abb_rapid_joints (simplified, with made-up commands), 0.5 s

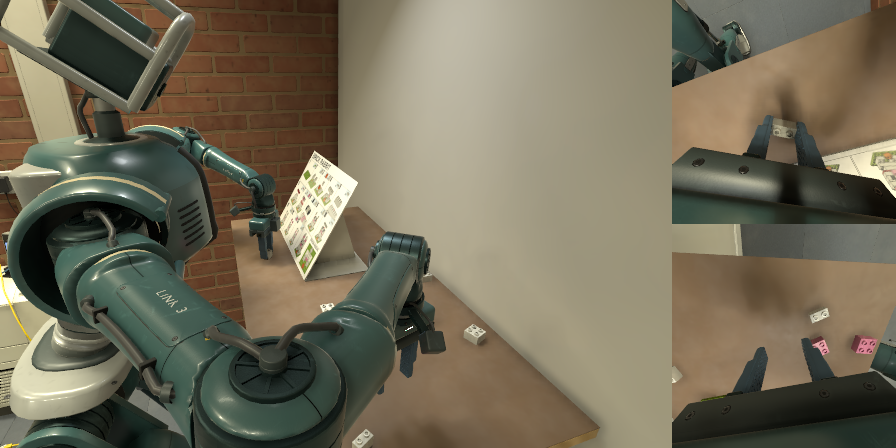R joints 91 65 -97 116 -92 85 -55, 404 -281 851, 0 0 -100, -96 -27 0, 48. L joints 98 87 -121 132 -106 73 16, 287 339 779, -1 0 -100, 52 86 -1, 31. Torso joints 314. Base. Camera 191 -659 1287, 28 88 -39, 95 -30 0
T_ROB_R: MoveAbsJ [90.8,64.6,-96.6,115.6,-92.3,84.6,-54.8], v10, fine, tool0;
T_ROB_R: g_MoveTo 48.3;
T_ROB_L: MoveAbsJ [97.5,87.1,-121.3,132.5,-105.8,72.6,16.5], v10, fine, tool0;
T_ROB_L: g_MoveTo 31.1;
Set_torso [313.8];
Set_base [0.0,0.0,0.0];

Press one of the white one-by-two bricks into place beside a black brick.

T_ROB_L: MoveAbsJ [99.6,87.5,-118.3,134.2,-102.5,76.5,15.2], v30, fine, tool0;
T_ROB_L: g_MoveTo 20.3;
Set_base [0.1,0.0,0.0];
